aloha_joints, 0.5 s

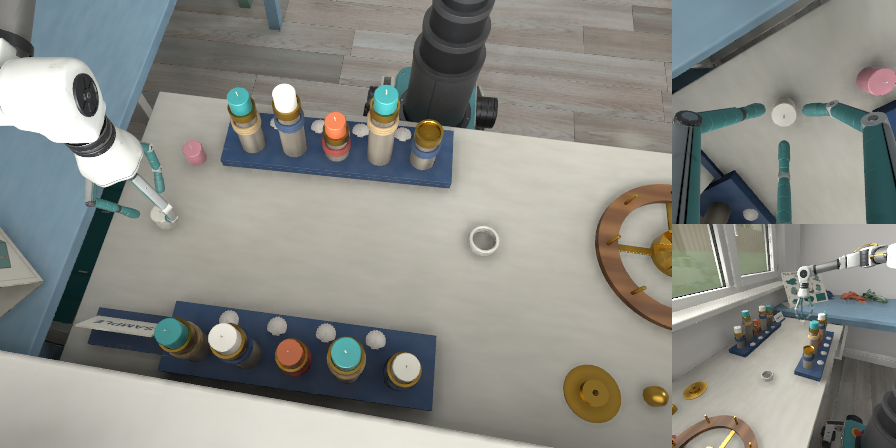R joints 98 75 -104 82 -88 77 66, 526 -494 63, 0 0 -100, -52 86 0, 52, tips 0 -32 200, 27 16 199, -28 16 199. Torso joints 266. Base. Camera 812 -128 779, -38 -8 -92, -14 99 -3
[1.705, 1.308, -1.824, 1.438, -1.540, 1.340, 1.155, 0.30, 0.000, -0.032, 0.200, 0.027, 0.016, 0.199, -0.028, 0.016, 0.199, 0.266, 0.000, 0.000, 0.000]

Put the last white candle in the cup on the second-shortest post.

[1.650, 1.295, -1.836, 1.420, -1.544, 1.272, 1.160, 0.26, 0.000, -0.028, 0.200, 0.025, 0.014, 0.199, -0.025, 0.014, 0.199, 0.266, 0.000, 0.000, 0.000]
